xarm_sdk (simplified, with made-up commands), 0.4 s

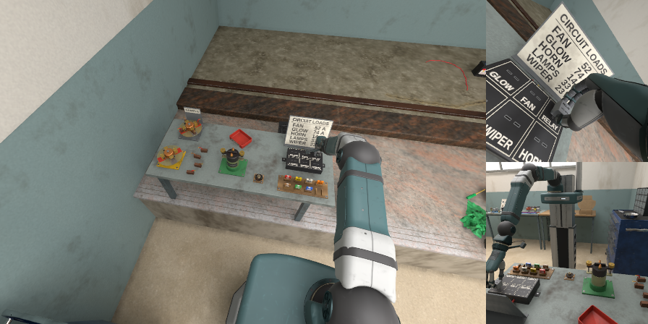R 783 20 72, 9 -8 -99, 99 12 8, 23, tips 15 27 124, 21 65 125, 4 65 125. Base. Camera 8 194 975, 54 17 -82, 29 -96 0
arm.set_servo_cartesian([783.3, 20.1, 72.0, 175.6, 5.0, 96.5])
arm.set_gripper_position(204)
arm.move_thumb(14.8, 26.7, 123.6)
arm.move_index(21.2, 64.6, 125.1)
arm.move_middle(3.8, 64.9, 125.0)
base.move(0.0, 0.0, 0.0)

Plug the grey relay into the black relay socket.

arm.set_servo_cartesian([782.4, 20.1, 65.8, 175.7, 5.1, 96.4])
arm.set_gripper_position(60)
arm.move_thumb(19.6, 67.7, 104.6)
arm.move_index(20.2, 38.6, 113.1)
arm.move_middle(4.8, 49.9, 119.0)
